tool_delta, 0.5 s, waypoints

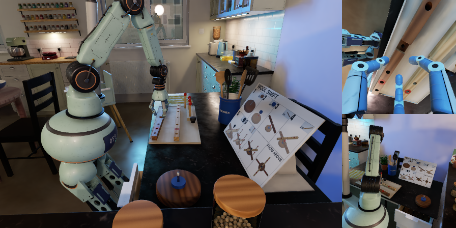R -71 454 1050, 0 100 -1, 99 0 -12, 51, tips 0 -34 147, 29 17 147, -29 17 147. Base. Camera 527, -1 40 92, 100 3 0

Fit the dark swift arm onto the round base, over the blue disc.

R501500539500501500501t500501501i500500500m500500500
